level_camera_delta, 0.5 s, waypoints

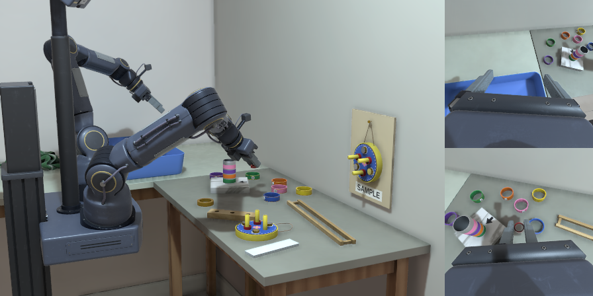R 101 455 1881, 52 69 50, 69 0 -73, 21. L -254 322 2290, 70 71 13, 18 0 -98, 110. Base. Camera 579, 0 21 98, 100 1 0

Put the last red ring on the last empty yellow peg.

R507519300500501500497 L500500499
